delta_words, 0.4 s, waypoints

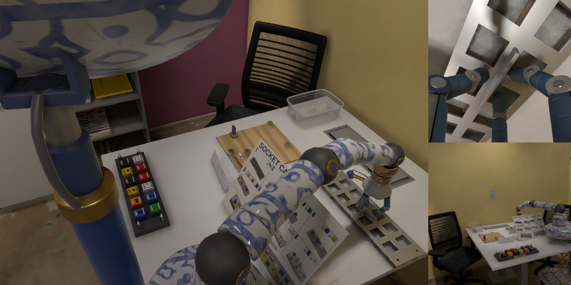R 526 920 731, 1 100 0, 92 -1 38, 29, tips 0 -22 146, 20 11 146, -19 11 146. Base. Camera 962, -1 64 77, 100 2 0

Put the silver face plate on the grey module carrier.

R right 0 close 12t500507500i494496500m506497500
